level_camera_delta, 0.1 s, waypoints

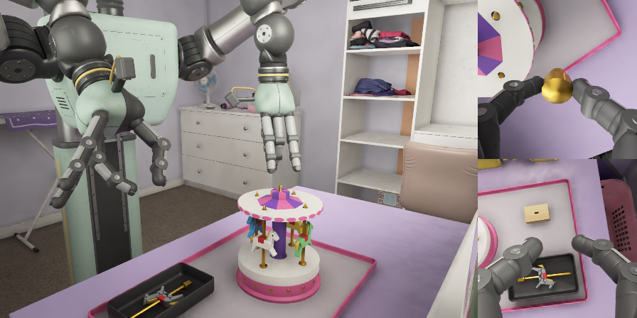R -127 130 441, 47 77 -43, -68 1 -74, 26, tips 0 -23 145, 23 100 131, 0 21 147, -23 99 132. L 69 155 692, 1 100 1, -17 0 99, 21, tips 0 21 144, 23 -78 145, 0 -19 146, -23 -85 143. Camera 373, 0 23 97, 100 0 0

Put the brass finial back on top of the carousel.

R499500501501500500500t500500500i500503497m500500500r500504497 L499493452499470499486t500479491i500500500m500530486r500495497
